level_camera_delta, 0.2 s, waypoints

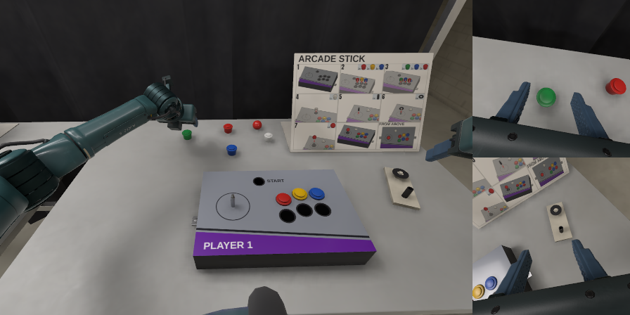R 378 245 282, 22 78 58, 93 0 -36, 60. L -170 384 629, 4 73 69, 100 1 -8, 60. Base. Camera 453, 0 65 76, 100 0 0

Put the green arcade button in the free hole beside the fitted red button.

R502498499500502500500 L500503501501500500500 B500500500
